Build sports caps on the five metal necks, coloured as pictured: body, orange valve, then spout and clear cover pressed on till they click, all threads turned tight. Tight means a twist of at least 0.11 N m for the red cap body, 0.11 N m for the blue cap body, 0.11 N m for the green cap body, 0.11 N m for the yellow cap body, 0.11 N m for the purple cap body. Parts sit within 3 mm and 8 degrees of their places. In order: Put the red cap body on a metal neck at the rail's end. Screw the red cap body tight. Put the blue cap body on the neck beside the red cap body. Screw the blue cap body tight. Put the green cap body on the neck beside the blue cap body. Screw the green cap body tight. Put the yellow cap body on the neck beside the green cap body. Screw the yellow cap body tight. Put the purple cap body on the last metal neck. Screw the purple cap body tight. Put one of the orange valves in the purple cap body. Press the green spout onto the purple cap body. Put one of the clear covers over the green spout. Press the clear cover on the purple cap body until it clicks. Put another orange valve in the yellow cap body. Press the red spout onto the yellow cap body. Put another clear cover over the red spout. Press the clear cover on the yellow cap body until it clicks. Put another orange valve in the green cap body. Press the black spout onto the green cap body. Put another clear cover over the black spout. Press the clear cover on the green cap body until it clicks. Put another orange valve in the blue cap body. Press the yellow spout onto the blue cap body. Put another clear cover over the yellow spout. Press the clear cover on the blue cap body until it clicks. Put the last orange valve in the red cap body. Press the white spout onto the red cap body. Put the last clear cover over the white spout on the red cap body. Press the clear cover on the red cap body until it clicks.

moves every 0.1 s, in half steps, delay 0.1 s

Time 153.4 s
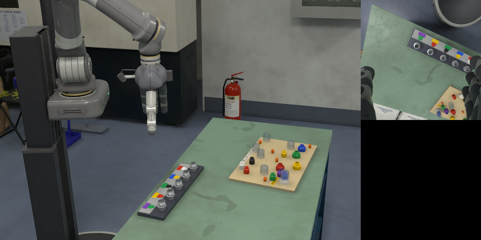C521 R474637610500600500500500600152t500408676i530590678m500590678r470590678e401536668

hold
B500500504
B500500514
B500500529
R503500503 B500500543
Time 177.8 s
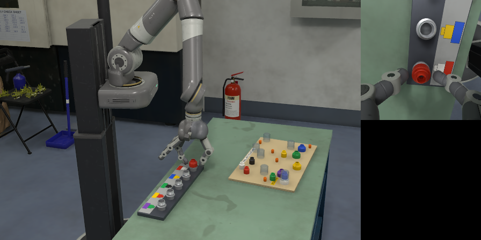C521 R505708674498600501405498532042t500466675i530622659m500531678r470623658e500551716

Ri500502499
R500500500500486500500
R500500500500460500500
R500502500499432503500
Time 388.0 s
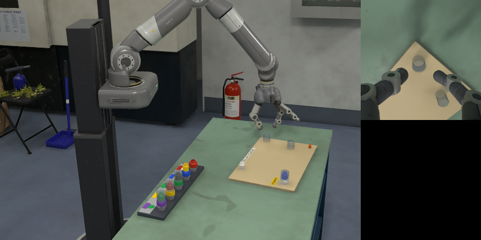C521 R588700739505600502597495522043t500466676i530624657m500532679r470625657e514562748

R498516501
R498530501
R500538500
R501536497499500498500
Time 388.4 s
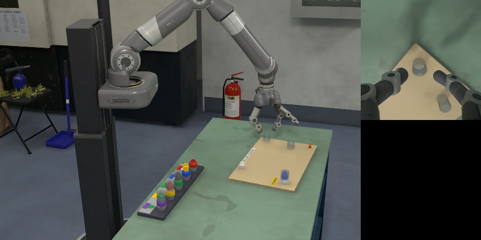C521 R587705740505600502597495522043t500466676i530624657m500532679r470625657e516564748

R499526498t500505500m500495500
R500516500t500503499m500495498r500499501
R500510500t500506498i500495505m500491497r500494505
R500506500t500505500i500501500m500495500r500501500
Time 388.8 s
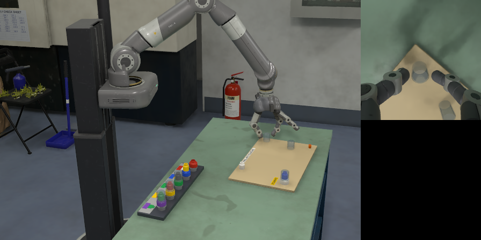C521 R587710739505600501597495522036t500469676i530624657m500528678r470624657e519567748

R500504500
Rt500503501m500498502
Rt500499500m500496500
Rt500501500m500497499r500500501
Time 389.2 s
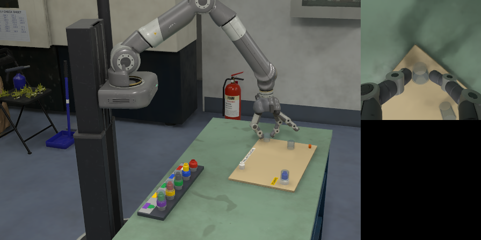C521 R587711739505600501597494522028t500473676i530624658m500524678r470625657e519568748

Rt500505498i500498501m500492497r500495504
Rt500509498i500494505m500489496r500493506
Rt500509497i500491507m500489496r500490509
Ri500492506m500488496r500493505
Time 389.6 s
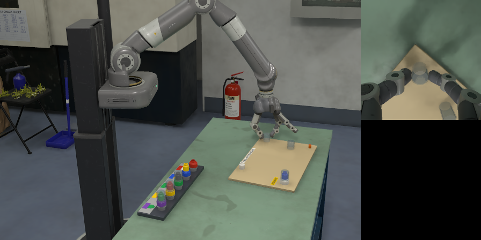C521 R587711739505600501597495522026t500473675i530617664m500522677r470616664e519568748

Rt500508498i500495504r500495504
Ri500498501r500494504
Rr500493504
R500498500
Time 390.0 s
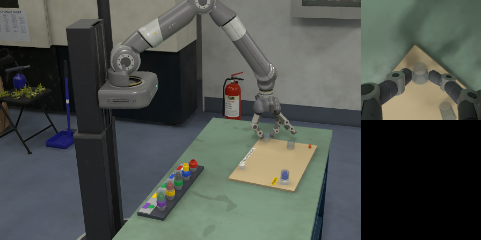C521 R587711739505600501597495522025t500474675i530608670m500522677r470609669e519568748

R500488500i500496503r500495503
R499474498i500494504r500494503
R488450488i500495503r500494503e475466501
R473432475i500501499e461448494
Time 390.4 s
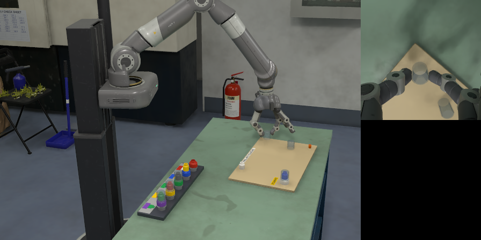C521 R587707739506600501597494522025t500474676i530605672m500522677r470602673e518566748

R449422452i500501499r500496502e446434477
R426428430i500499500r500496502e436428464
R411448416501500502500e438436456
R402470410i500496502e445450452
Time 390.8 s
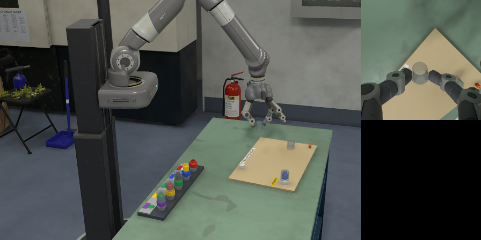C521 R574691727506600501597494522025t500474676i530603673m500522677r470597676e506552744

R401488408i500495502r500498500
R403496407
R401500408i500496502r500499500
R400502407i500496502
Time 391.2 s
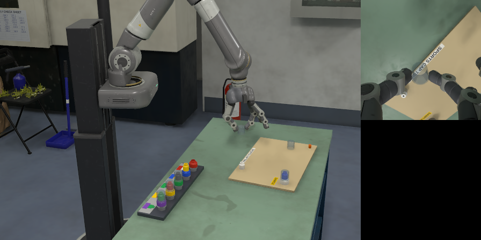C521 R553688707506600502597494522025t500474676i530598675m500522677r470594676e494542733

R401502408501500502500
R403500407
R401500408
R401500408
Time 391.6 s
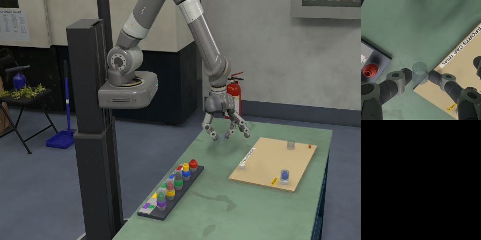C521 R531689687506600502597494522025t500474676i530595676m500522677r470594676e484538721

R401502408
R403500407
R410502415
R419502426
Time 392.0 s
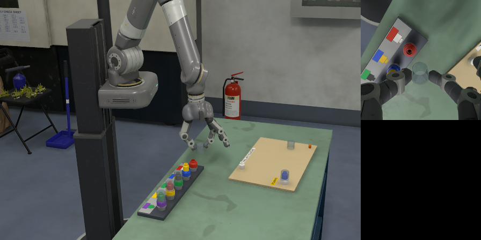C521 R509689667506600503597494522025t500474676i530595676m500522677r470594676e475537710

R443506446
R466510467
R484508486
R495504496
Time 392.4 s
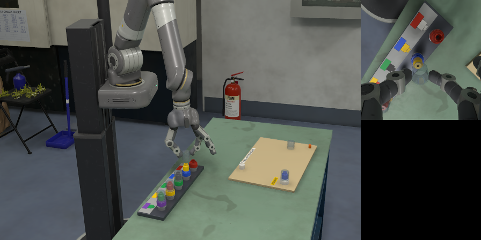C521 R498690656506600503597494522025t500474676i530595676m500522677r470594676e470538702

R500502500
hold
hold
hold
R500506500e511506498
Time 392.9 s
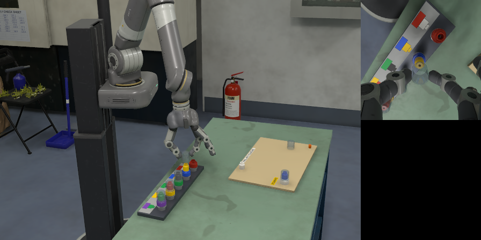C521 R498691656505600502597494522025t500474676i530595676m500522677r470594676e471538702

R502514499501500502500
R502526499
R500534500
R498534501
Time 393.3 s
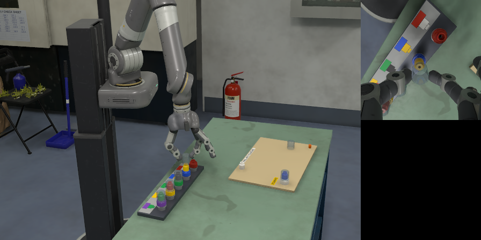C521 R498694656504600503597495522025t500474676i530595676m500522677r470594676e474540700

R500528500
R501522502
R500518500t500506498m500491497
R500512500t500502499m500497499
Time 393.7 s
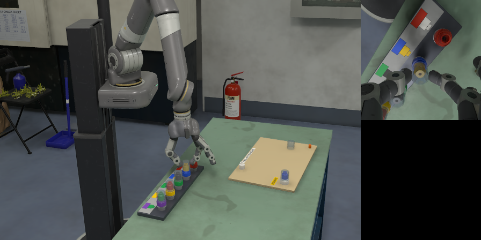C521 R498700656504600503597495522025t500474676i530595676m500522677r470594676e476544696

R500506500t500499500m500501500
R500502500t500498500m500502500
R500500500t500496500m500503500
R500494500m500503500
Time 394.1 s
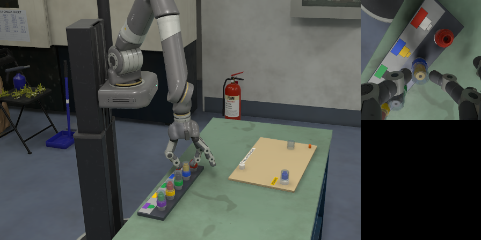C521 R498702656505600503597495522029t500472675i530595676m500524677r470594676e476544694

R500486500
R499476503498500501500i500514493m500502500r500514493
R499470503497500502500t500503501i500530480m500497501r500530481
R502476503
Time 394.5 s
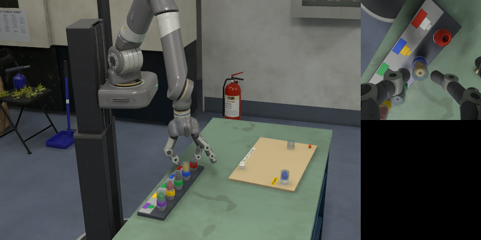C521 R498698656504600502597496522034t500470675i530602673m500527678r470601673e475542697

R503486501t500504500i500517487m500496500r500517487
R499494498t500505500m500494500
Rt500506500m500494500
R500502500m500495500
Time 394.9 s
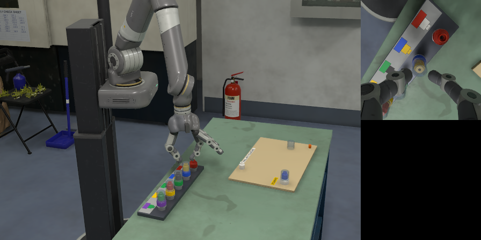C521 R498695656504600501597496522024t500474676i530625657m500522678r470624657e475540700

R501508502t500505500m500494500
R500514500t500505500m500494500
R500518500t500505500m500495500
R500520500t500505500
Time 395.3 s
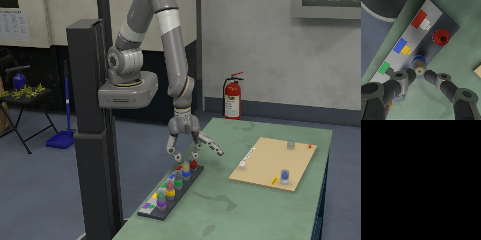C521 R498697656504600501597496522012t500480676i530625657m500515678r470624657e475541699

R500524500t500502499m500497499
R500528500t500504498i500497502m500491497r500497503
R501530502t500504498i500495505r500495505
R500526500i500493506r500493506
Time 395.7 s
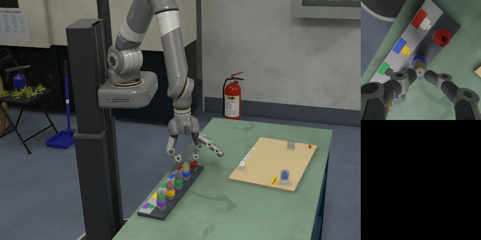C521 R498698656504600501597496522012t500480675i530623658m500516677r470623658e476542698

R500518500t500504500i500495504m500493499r500495504
R500500500t500501500i500500499m500498500r500501499
R500482500t500499500i500504496m500501500r500505495
R500482500t500498500i500505496m500502500
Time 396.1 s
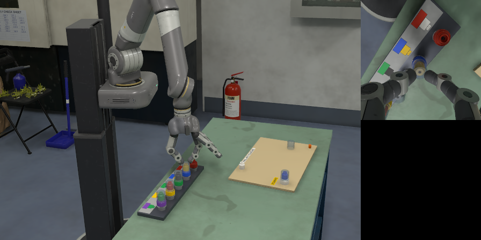C521 R498697656504600501597496522012t500480675i530618662m500516678r470619662e475542699

Rt500497500i500504497m500506500r500503497
Rt500496501r500503498
Ri500502499m500504501
R500498500m500503501
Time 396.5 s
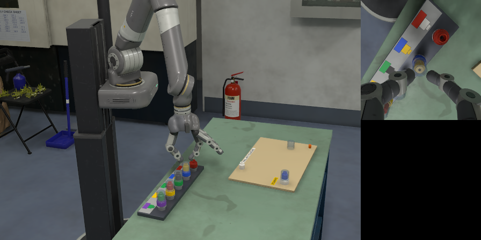C521 R498695656504600501597496522020t500477675i530623658m500520677r470624657e474540700

R500490500
R503484501t500499500
R513488506
R528494515
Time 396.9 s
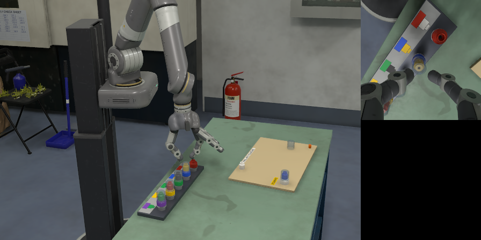C521 R499693657504600501597496522023t500476676i530625657m500522678r470625657e474539702

R557498528
R585500539
R603502549
R614500554498500501500e560516543
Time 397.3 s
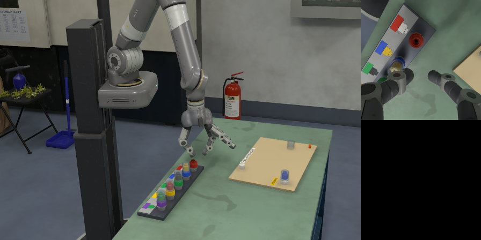C521 R513693663503600501598496522023t500476676i530625657m500522678r470625657e479540706

R617500557e562520547
R620500557
R619500556
R618500554
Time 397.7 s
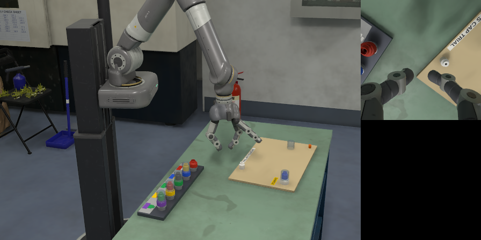C521 R539693676502600500598498522024t500476676i530625657m500522678r470625657e492544715

R617500557
R616500555
R616500555
R616500555
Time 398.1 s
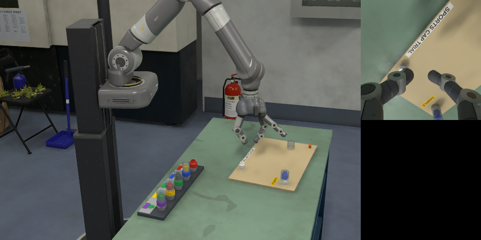C521 R565693688502600500598498522024t500476676i530625657m500522678r470625657e504551723

R617500557500500500500
R619500556
R618500554e552564531
R616500555e551570530
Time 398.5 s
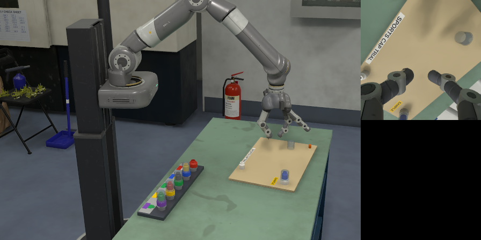C521 R591693700501600500598499522024t500476676i530625657m500522678r470625657e515563730

R614502554e549578522
R609504550e547586516
R595510543
R581516537
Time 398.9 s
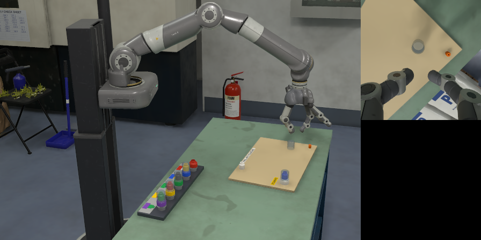C521 R616693712501600500598499522024t500476676i530625657m500522678r470625657e527581735

R568520531
R550524521
R532524511
R517518504
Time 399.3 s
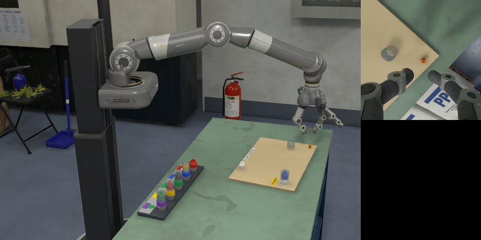C521 R628698718501600500598499522024t500476676i530625657m500522678r470625657e533601735

R504510500
hold
R500500500
hold
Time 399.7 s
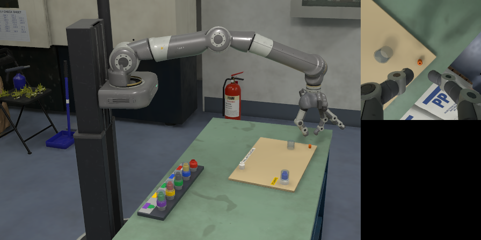C521 R630700718502600500598498522024t500476676i530625657m500522678r470625657e534605735

hold
R500508500
R499520498
R499538498
R500548500
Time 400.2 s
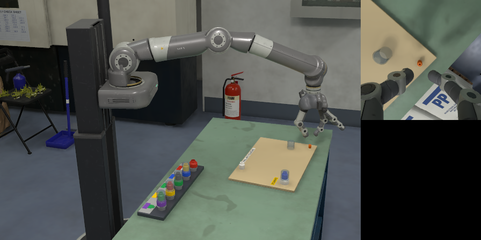C521 R630702718502600500598498522024t500476676i530625657m500522678r470625657e535606735

R501546502
R500536500t500504500m500496500
R500524500t500502499i500499501m500496499
R502516499t500505498i500496503m500492497r500497503
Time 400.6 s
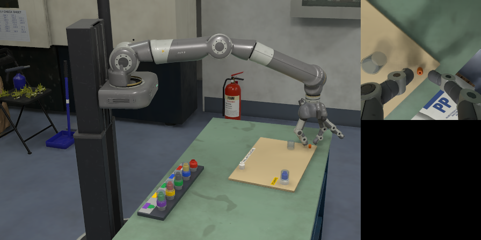C521 R630712718502600500598498522023t500476676i530625657m500522678r470625657e535613734

R502508499t500505500i500500499m500495500r500500499
R499504498t500503501i500501499m500497501r500501499
Rt500502501m500498501r500502498
Rt500504501m500496501
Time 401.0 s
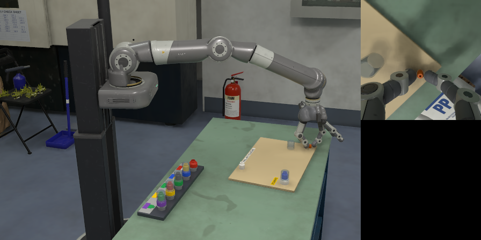C521 R630714718502600500598498522011t500481675i530623658m500516678r470624658e536615734

Rt500504500m500495500
Rt500501499m500498499
Rt500504498i500497503m500493496r500496503
Rt500507497i500493506m500488494r500493506
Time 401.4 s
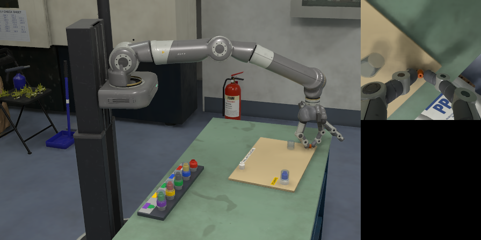C521 R630714718502600500598498522009t500482676i530624657m500514678r470625657e535614734

Rt500509496i500493506m500486494r500493506
Ri500492506r500492506
Ri500492506r500492506
Ri500492506r500492506
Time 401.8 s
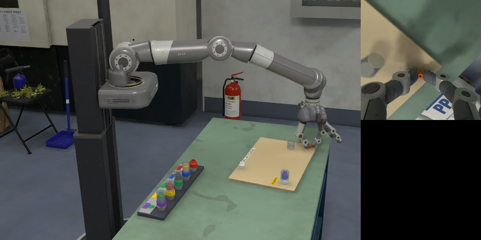C521 R630714718502600500598498522007t500483675i530616664m500513677r470616664e536614734

R500500500i500492505r500492505
Ri500492505r500492505
Ri500493504r500492505
Ri500492504r500492505
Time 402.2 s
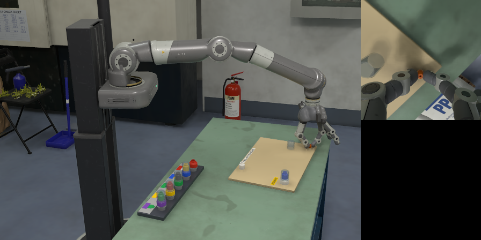C521 R630714718502600500598498522007t500483675i530606671m500513677r470606670e536614734

Rr500492504
Ri500494503r500495502
Ri500494503r500497501
Rr500497501
